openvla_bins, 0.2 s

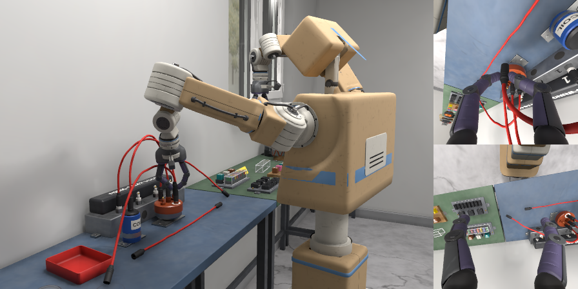R 168 -102 1503, 1 99 15, -63 12 -77, 126, tips 0 -74 146, 0 74 147. L -135 130 1213, 4 87 49, -98 12 -15, 9, tips 0 11 144, 0 -15 146. Base. Camera 465, 0 -99 -15

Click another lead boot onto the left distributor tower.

128 128 128 128 128 128 255 128 128 128 128 128 128 114 121 144 132 143 144 0 128 127 126 128 127 129 128 128 128
